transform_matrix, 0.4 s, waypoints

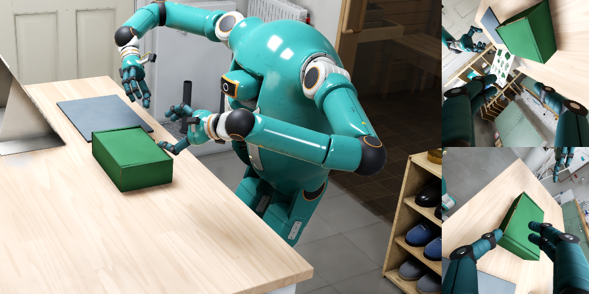R 401 -135 149, 12 82 -56, 70 32 63, 42, tips 0 -30 145, 12 29 147, -12 29 146. L 464 189 203, 36 -85 -38, 54 52 -66, 61, tips 0 40 145, 12 -39 147, -12 -39 146. Base. Camera 1115 1518 900, -47 -77 -44, -87 49 7
right matrix: -0.699 0.704 0.124 0.401 0.472 0.324 0.820 -0.135 0.537 0.631 -0.559 0.149; gripper: 0.042; thumb: 0.000 -0.030 0.145; index: 0.012 0.029 0.147; middle: -0.012 0.029 0.146
left matrix: -0.765 0.536 0.356 0.464 -0.033 0.520 -0.853 0.189 -0.643 -0.665 -0.380 0.203; gripper: 0.061; thumb: 0.000 0.040 0.145; index: 0.012 -0.039 0.147; middle: -0.012 -0.039 0.146
base: 0.000 0.000 0.000

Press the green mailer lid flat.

right matrix: -0.699 0.704 0.121 0.401 0.470 0.326 0.821 -0.194 0.539 0.631 -0.558 0.180
left matrix: -0.766 0.536 0.356 0.464 -0.033 0.521 -0.853 0.189 -0.643 -0.665 -0.381 0.203; gripper: 0.062
